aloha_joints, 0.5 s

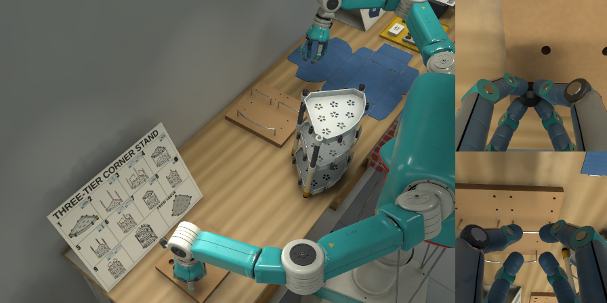R joints 74 82 -62 97 111 -81 -91, 476 -351 196, 6 30 -95, -56 80 21, 26, tips 0 -20 123, 19 0 123, 0 20 123, -19 0 123. L joints 70 67 -75 55 -84 80 -58, 546 531 59, -1 2 -100, 49 -87 -2, 12, tips 0 12 123, 13 0 123, 0 -14 122, -12 0 123. Torso joints 402. Camera 243 980 1268, 25 -58 -77, -92 -39 0
[1.228, 1.161, -1.304, 0.953, -1.471, 1.397, -1.019, 0.10, 0.000, 0.012, 0.123, 0.013, 0.000, 0.123, 0.000, -0.014, 0.122, -0.012, 0.000, 0.123, 1.293, 1.432, -1.079, 1.701, 1.939, -1.411, -1.593, 0.21, 0.000, -0.020, 0.123, 0.019, 0.000, 0.123, 0.000, 0.020, 0.123, -0.019, 0.000, 0.123, 0.402]

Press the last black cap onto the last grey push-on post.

[1.359, 1.344, -1.308, 1.484, -1.436, 1.491, -0.518, 0.00, 0.000, -0.002, 0.114, -0.010, 0.000, 0.109, 0.000, 0.007, 0.110, 0.011, 0.000, 0.108, 1.292, 1.431, -1.079, 1.701, 1.939, -1.411, -1.594, 0.20, 0.000, -0.020, 0.123, 0.019, 0.000, 0.123, 0.000, 0.020, 0.123, -0.019, 0.000, 0.123, 0.402]
